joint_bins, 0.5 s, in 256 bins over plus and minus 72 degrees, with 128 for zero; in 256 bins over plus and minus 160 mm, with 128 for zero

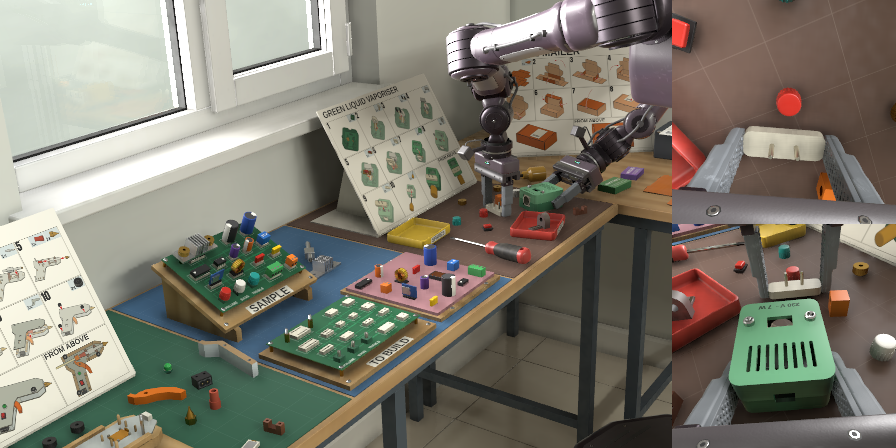R joints 61 46 -121 84 13 26 -125, 455 -69 758, 20 87 -45, 97 -23 -1, 66. L joints 74 13 -105 68 -67 -8 43, 501 50 759, 0 -1 -100, 97 -23 0, 63. Torso joints 743. Base. Camera -827 1508 1478, 75 -56 -36, -62 -78 -6

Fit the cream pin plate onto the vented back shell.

128 128 128 128 128 128 128 129 137 131 130 139 121 131 136 124 127 128 128 128
